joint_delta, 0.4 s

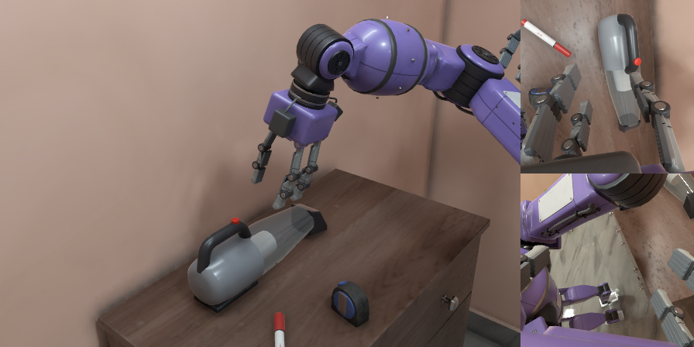R joints 95 77 7 123 -43 91 41, 331 -94 1343, 5 76 -65, 80 -41 -43, 128. L joints 146 2 92 100 80 90 -160, 587 391 1217, 29 20 -94, 95 4 31, 59. Torso joints 408. Camera 19 1019 1676, 61 -64 -46, -74 -67 -5

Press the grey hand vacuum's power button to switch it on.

R500500501500500500500500 L517482484541477515474564
